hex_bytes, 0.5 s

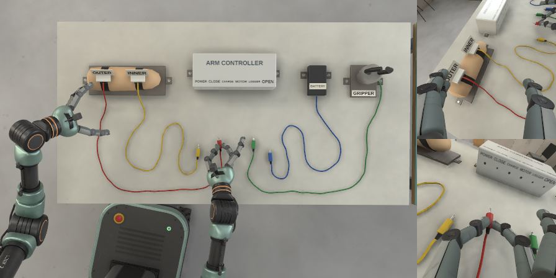R 22 1497 -43, -6 57 82, 92 -28 27, 38, tips 0 -3 142, 12 90 137, -12 15 148. L -350 1369 75, 60 73 34, 32 17 -93, 126, tips 0 75 145, 12 -74 147, -12 -74 147. Base. Camera 1538, -1 100 -1, 100 1 0

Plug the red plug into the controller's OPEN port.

949CD8A4877A7248A5D1F800800800800800800800800800803801804800800800000800800800800800800800800800800800800
